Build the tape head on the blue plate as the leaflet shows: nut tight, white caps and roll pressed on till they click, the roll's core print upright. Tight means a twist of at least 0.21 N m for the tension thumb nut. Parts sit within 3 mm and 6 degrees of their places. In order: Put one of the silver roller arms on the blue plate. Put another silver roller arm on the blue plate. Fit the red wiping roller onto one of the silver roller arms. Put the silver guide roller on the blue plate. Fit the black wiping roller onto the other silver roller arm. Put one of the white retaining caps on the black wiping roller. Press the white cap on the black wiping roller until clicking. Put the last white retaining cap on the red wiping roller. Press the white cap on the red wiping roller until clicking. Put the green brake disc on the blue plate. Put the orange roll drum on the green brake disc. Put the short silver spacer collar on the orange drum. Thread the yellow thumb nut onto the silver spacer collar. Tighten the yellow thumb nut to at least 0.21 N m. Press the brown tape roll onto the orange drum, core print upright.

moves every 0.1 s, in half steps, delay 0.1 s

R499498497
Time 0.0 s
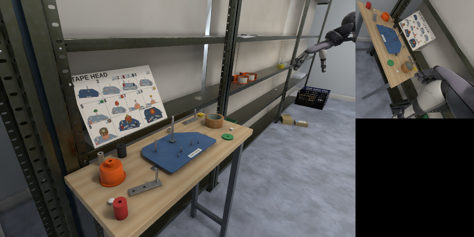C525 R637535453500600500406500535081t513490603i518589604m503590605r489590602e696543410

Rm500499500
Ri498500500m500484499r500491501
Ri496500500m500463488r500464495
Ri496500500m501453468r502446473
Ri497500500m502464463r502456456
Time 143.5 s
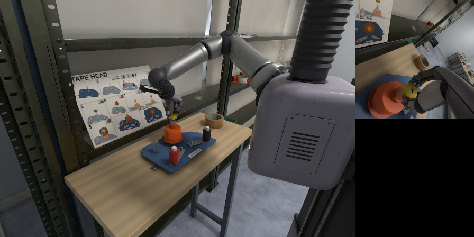C525 R496583438501600500563500578025t513520604i520558605m505558605r492537547e546510441

hold
R499498496
hold
R499498496500496500500t500508498i499495499m500495498
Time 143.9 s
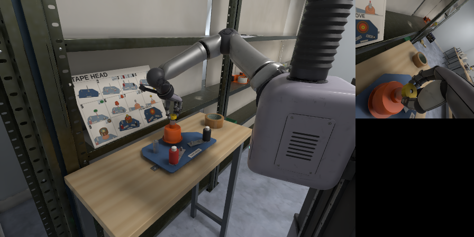C525 R496583438501600500566500575025t513520604i520558605m505558605r492537547e545510440

R499498496500490500500t500501500i500499500m500499500
R499498496500468500500t500499500i500501500m500501500
R501498496500430500500t500497500i500502500m500502500
R501500496500392500500t500496500i500503500m500503500e568498525
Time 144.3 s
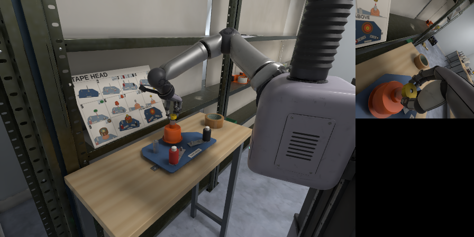C525 R496583438501600500559500580028t513519604i520560606m505559606r492537547e546509440

R501500496500366500500t500496500i500503500m500503500
R501498496500356500500t500498500m500503500
R501498496500352500500r500499503
R502498494500352500500r500499504e646576543
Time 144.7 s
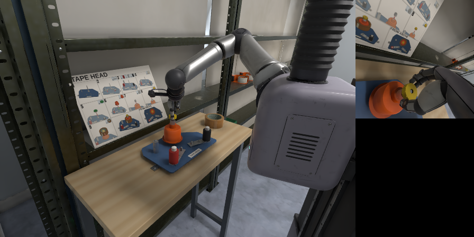C525 R496583438501600500493500600035t513516604i520563606m505563606r492537547e558509445

R500498494502352501500r500499504
R499498496501352503500r500499505
R497498495501356503500r500499504
R497500495501358503500r500499504
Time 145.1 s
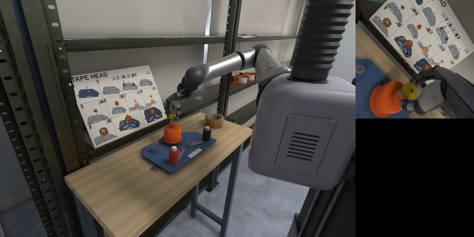C525 R497583438501600499422501563036t513515604i520563606m505564606r492535552e581523451

R497500495501360503500
R499500497501360503500
R498498499501358503500e491486503
R497496501501358504500e461440508
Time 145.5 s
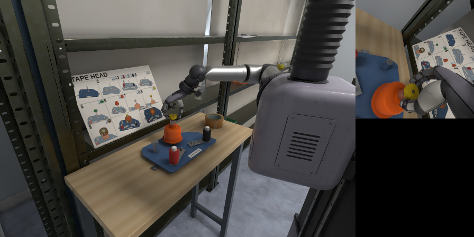C525 R497583437502600500400502491036t513515604i520563606m505564606r492534555e593541450

R497496501499356504500
R496494499499354504500
R494496494497352503500
R494496492497352503500
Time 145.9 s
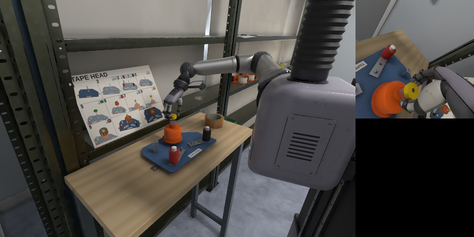C525 R497583438501600501436502423036t513515604i520563606m505564606r492534555e584530452

R494496492497350503500
R496496492497350501500
R497496495497350501500
R497498495498352499500e387494471
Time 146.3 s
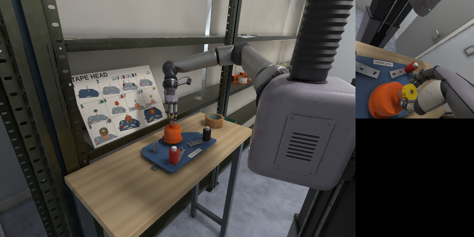C525 R497583438500600501513501401036t513515604i520563606m505564606r492534555e563521450

R499498496498352499500
R499498496499356497500
R501498496501392498500
hold
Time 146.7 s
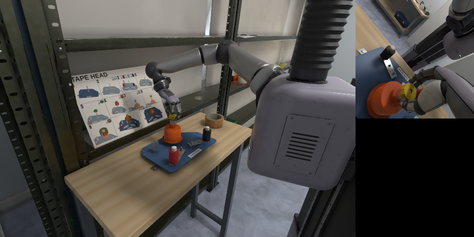C525 R496583437500600499581500441036t513515604i520563606m505564606r492534555e547519445

R501498496500474500500
hold
hold
hold
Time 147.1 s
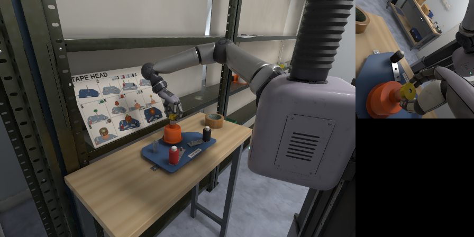C525 R496583437500600499590500457036t513515604i520563606m505564606r492534555e544518443

R500498500500506500500t500505500i500494499m500494499
R501498503500510500500
R501498503500514500500i500494500m500494500
R502500501500522500500t500499500i500501500m500495500
R501500498500558500500i500501500m500498500
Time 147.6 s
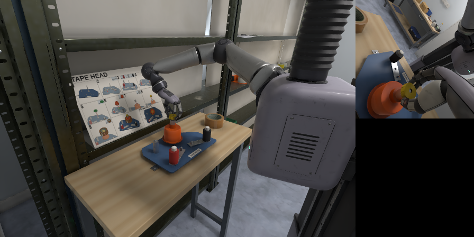C525 R496583437500600499588499453028t512518605i520559605m505558605r492534555e544519444

R501500498502596501500t501506499i499498499
R501498498500628500500t501511498i499495499m500497498r500500497
R503498499500642500500t501507499i499496500m500498499
R503496499500646500500t502507499m500496499e611518533
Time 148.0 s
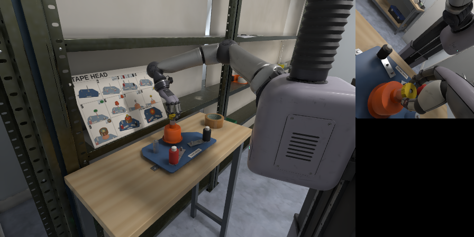C525 R496583438500600500562500421027t512519604i520558605m505558605r492534555e549519446

R503496499500648500500t502508498i500496499r500500498
R503498499497648501500t503510498i500495499m500495498r500500498
R503498499497648501500t503511498i500494499m500494498r500500498
R503498497499646502500t503511497i499493498m500492497r500500498
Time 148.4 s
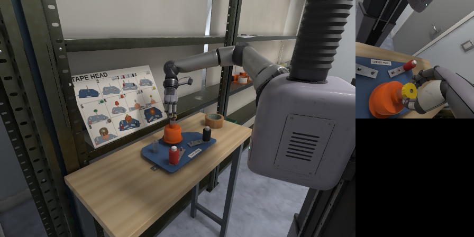C525 R496583438500600501485501401026t511520604i520558605m505558605r492534551e568522451

R503498497499644502500t503511497i499492498r500500498
R500498494499640502500r500501498
R500498494499638504500t503510498m500491497r500501498
R500496494499636504500t504510498
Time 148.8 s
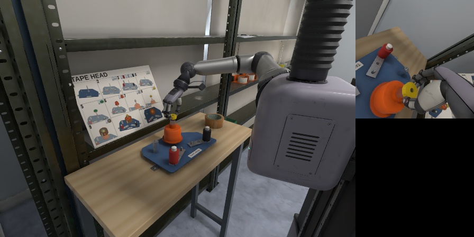C525 R497583438501600501419502442025t511522604i520559605m505559605r492534549e587532451

R500496494501640504500
R499496496501642503500r500501499
R499496496503642503500e457434509
R499496496503642503500
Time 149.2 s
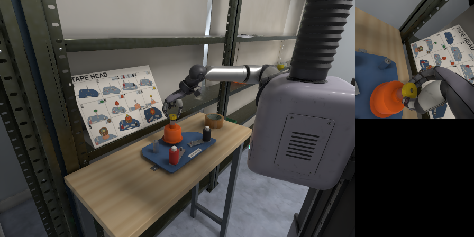C525 R497583438502600499401502513025t512521604i520559605m505559605r492535547e592541450

R498496493503644503500e385366497
R497496495503646503500
R499496496504648501500
R497496495504648499500
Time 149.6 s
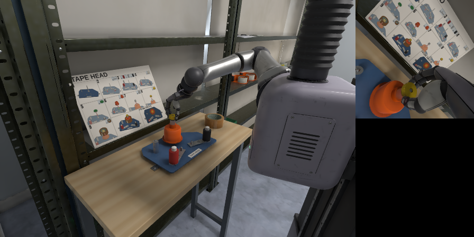C525 R497583438501600498440502580025t513521604i520559605m505558605r492536547e578522451

R497496495504648499500
R497496495504648499500e377472459
R499496496503648499500
R497496495503624497500e418486462
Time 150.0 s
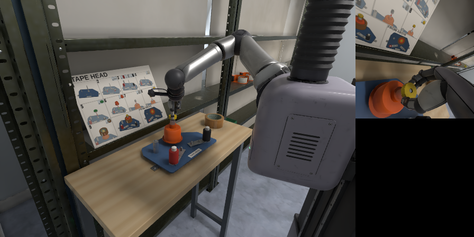C525 R497583438500600499517501598025t513520604i520558605m505557605r492536547e556510444

R497496495503580499500t502513497m500494498
R497496497503540499500
R499496497
R499496497
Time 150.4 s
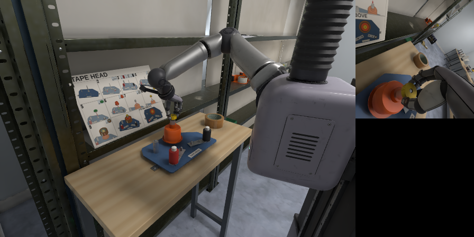C525 R497583438500600500566500575025t512520604i520558605m505557605r492536547e546509440

Rt503511498i499494499m499495498
R499496497500498500500t502506499i499497499m500497499
R499496497500492500500t501502500i500499500m500499500
R499496497500478500500t500499500i500501500m501500500
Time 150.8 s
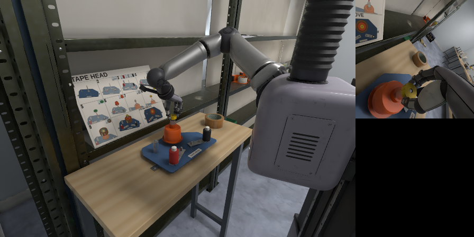C525 R496583438500600500567500574026t512520604i520558605m505557605r492536547e545509440

R499496497500440500500t500498500i500502500m500502500
R499498497500402500500t500497500i500503500m500503500e555494518
R501498498500372500500t500496500i500503500m500503500
R501498498500358500500t500498500
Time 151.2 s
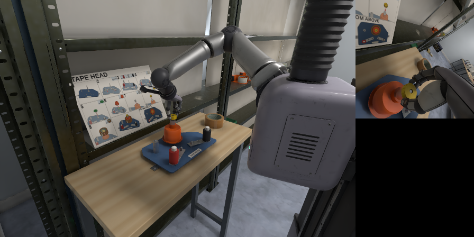C525 R496583438500600500546500589030t512518604i520561605m505560606r492536547e549507441

R503498497502352501500t500499500m500502500r500499502e627534543
R502498494502352501500r500498505
R502498494502352501500r500498506e651594540
R499498496502352501500r500499505
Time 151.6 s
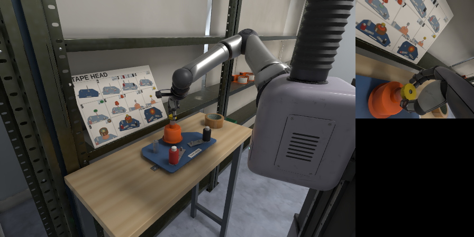C525 R496583438500600499469501595035t512515604i520563606m505563606r492535549e567511447

R498500493502356501500r500500504e630666521
R496500492501362503500
R497500497501366503500
R497498501501366503500
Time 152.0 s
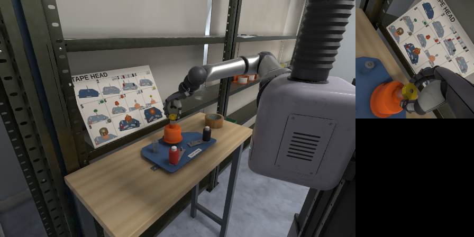C525 R497583437501600499410501544035t512515604i520563606m505563606r492534555e589533451

R497498501501366503500
R497498501501364503500e478464508
R499498502501362503500
R498496499499358504500
